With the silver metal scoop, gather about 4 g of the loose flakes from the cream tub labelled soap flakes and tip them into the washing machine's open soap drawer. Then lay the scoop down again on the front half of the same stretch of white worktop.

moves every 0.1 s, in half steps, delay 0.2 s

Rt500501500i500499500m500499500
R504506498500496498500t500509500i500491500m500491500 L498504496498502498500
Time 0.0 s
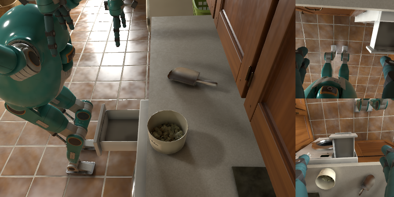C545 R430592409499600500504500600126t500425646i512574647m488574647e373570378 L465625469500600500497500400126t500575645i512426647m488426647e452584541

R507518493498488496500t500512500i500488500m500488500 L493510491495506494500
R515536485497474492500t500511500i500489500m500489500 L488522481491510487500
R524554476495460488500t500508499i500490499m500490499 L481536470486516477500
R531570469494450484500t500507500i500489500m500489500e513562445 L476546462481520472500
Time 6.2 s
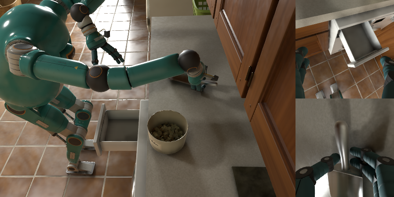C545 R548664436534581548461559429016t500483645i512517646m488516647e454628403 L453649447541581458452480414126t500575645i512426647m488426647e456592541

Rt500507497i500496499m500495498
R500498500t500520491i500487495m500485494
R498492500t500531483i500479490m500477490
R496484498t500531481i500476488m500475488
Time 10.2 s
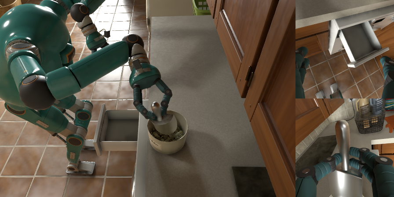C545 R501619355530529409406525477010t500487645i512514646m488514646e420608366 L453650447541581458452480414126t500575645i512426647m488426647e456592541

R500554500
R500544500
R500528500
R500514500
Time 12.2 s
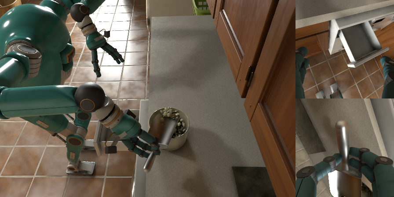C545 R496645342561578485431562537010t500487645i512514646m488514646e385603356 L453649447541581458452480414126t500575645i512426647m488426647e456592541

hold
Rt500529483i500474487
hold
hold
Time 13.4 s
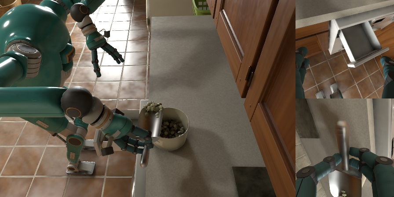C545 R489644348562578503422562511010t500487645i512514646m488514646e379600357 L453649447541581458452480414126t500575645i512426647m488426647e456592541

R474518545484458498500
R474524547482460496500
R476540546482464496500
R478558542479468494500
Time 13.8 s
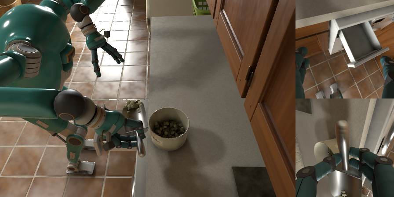C545 R484647356561578514424563483010t500487645i512514646m488514646e375599357 L453649447541581458452480414126t500575645i512426647m488426647e456592541

R482570540479472492500e484502500
R484568540477476488500e488500501
R490546545472476483500e488496503
R493522547468474479500
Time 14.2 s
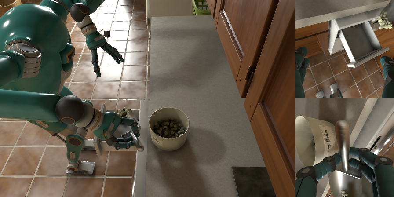C545 R480660365562577516435562457010t500487645i512514646m488514646e370598358 L453649447541581458452480414126t500575645i512426647m488426647e456592541

R497498549465472475500
R497484551463470473500
R495480551467468471500
R491482549471464469500
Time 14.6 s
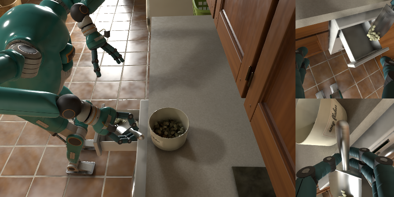C545 R479663375572568512456558431010t500487645i512514646m488514646e367596359 L453649447541581458452480414126t500575645i512426647m488426647e456592541

R486486546475460466500
R484488544477458466500
R482490542479458466500
R480490540481458466500
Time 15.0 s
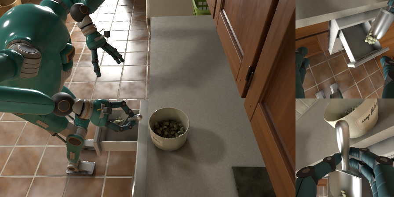C545 R476658387584550523496546411010t500487645i512514646m488514646e361596360 L453649447541581458452480414126t500575645i512426647m488426647e456592541

R477494532485458465500
R476498524487458465500
R473502517491458465500e505514493
R469504513494456462500
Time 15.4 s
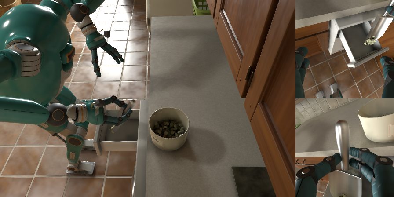C545 R472657394585534541530533411010t500487645i512514646m488514646e358600359 L453649447541581458452480414126t500575645i512426647m488426647e456592541

R467504509498456462500
R469506507500456462500
R470508501502456462500
R471512495506458461500
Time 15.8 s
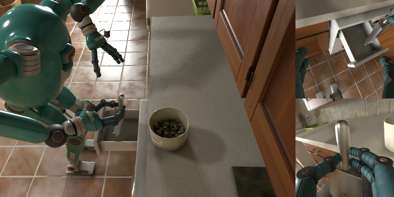C545 R465657397574514566564517425010t500487645i512514646m488514646e361603358 L453649447541581458452480414126t500575645i512426647m488426647e456592541

R471516487510458463500
R472518483512458463500
R476518482513462465500
R480516484513468471500
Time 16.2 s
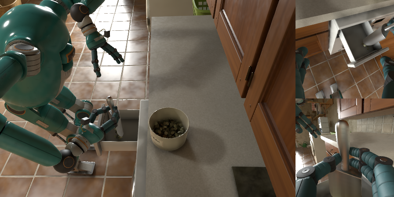C545 R458660395550492586586498450010t500487645i512514646m488514646e377607354 L453649447541581458452480414126t500575645i512426647m488426647e456592541

R485512487512476479500e559538502
R489506493507484487500
R489496495491492511500
R494490497482498524500
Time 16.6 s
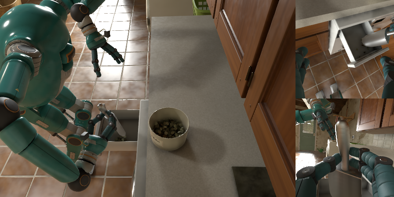C545 R453663392527476593594485469010t500487645i512514646m488514646e395615355 L453649447541581458452480414126t500575645i512426647m488426647e456592541

R498508500500500500500
R506526503518500474500
R506510501506500495500
R496480496484500524500
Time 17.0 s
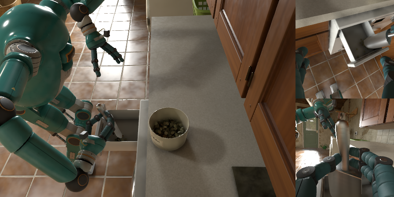C545 R453665392525476594594484471010t500487645i512514646m488514646e398618355 L453649447541581458452480414126t500575645i512426647m488426647e456592541

R494490501496500504500
R505518506518502474500
R515518507516508480500
R515488507500516504500
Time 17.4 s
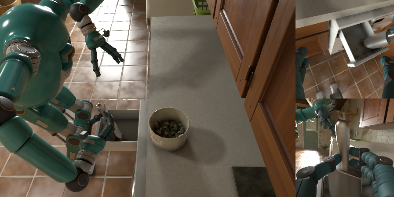C545 R452663392526479594595486471010t500487645i512514646m488514646e394615354 L452649447541581458452480414126t500575645i512426647m488426647e456592541

R516454517488528525500
R524436524484542542500
R534428521485550552500
R538426514487554555500e363416535
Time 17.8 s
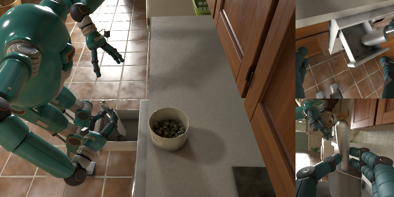C545 R457659395542483589590492456010t500487645i512514646m488514646e391613354 L453649447541581458452480414126t500575645i512426647m488426647e456592541

R541424506492560559500e388416549
R544424500496564561500
R548424481503568552500
R551430465506570542500
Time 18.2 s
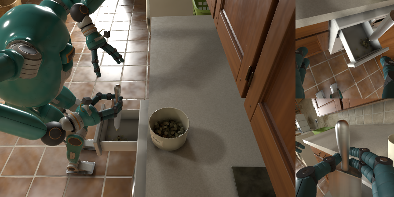C545 R468642396578519560556521420010t500487645i512514646m488514646e358591363 L453649447541581458452480414126t500575645i512426647m488426647e456592541

R550436453505570526500
R543446446503566514500
R530460453503550506500e499544474
R521474466500532500500e508538475
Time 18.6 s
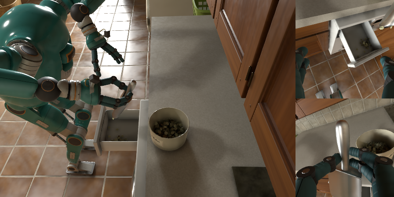C545 R477631388591536521510531405010t500487645i512514646m488514646e354584369 L453649447541581458452480414126t500575645i512426647m488426647e456592541

R512486481500518498500
hold
hold
hold
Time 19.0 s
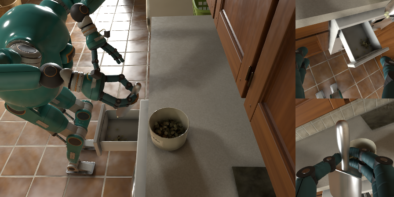C545 R481626381593536502489532406010t500487645i512514646m488514646e354591365 L453649447541581458452480414126t500575645i512426647m488426647e456592541

hold
hold
R504494496500508500500
R507488487500518500500
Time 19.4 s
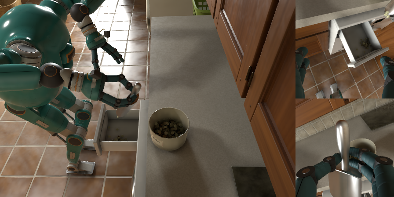C545 R481626381593536502489532406010t500487645i512514646m488514646e354591364 L453649447541581458452480414126t500575645i512426647m488426647e456592541

R514478477500530500500
R519470468500542500500
R521462466500550500500
R523460466498554500500
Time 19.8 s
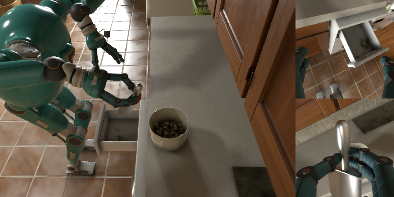C545 R484622377592536486474531409010t500487645i512514646m488514646e357593363 L453649447541581458452480414126t500575645i512426647m488426647e456592541

R523462466498554500500
R521464468498554500500
R521468470498556500500
R521474472498556500500
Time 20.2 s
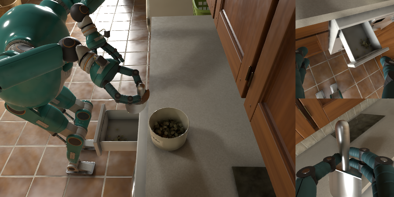C545 R488614369580536452441531425010t500487645i512514646m488514646e375597358 L453649447541581458452480414126t500575645i512426647m488426647e456592541

R524484474500556500500e634546519
R524492478500552500500
R519494486498542500500i500474486m500475488
R513500491498532502500e557498527
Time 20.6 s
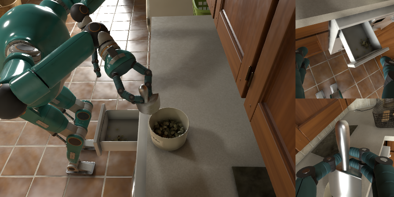C545 R493609362551536422414531459010t500487645i512514646m488514646e409609360 L453650447541581458452480414126t500575645i512426647m488426647e456592541

R511500493498526500500e535472525
R511498493498524500500e523452526
R513500493500524500500e521440532
R513500491500526500500e524440538
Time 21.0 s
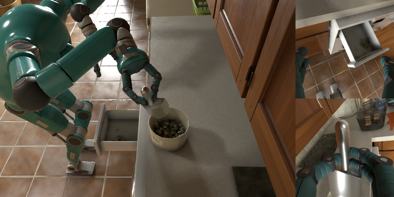C545 R495609360535535413408530476010t500487645i512514646m488514646e417607365 L453649447541581458452480414126t500575645i512426647m488426647e456592541

R513500491500528500500e530446543
R515500492500530502500e537456549
R518512494496530502500e545468554
R520530498492528505500e549484553
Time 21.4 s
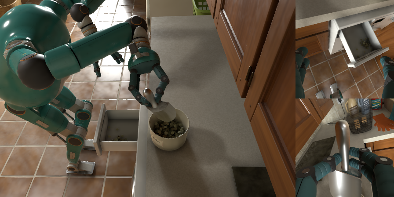C545 R498608358516535408405530495010t500487645i512514646m488514646e422595373 L453649447541581458452480414126t500575645i512426647m488426647e456592541

R516548500493518507500e540494542
R508562503493508507500e527500528
R502556502494502505500e515506513
R500540502498500502500
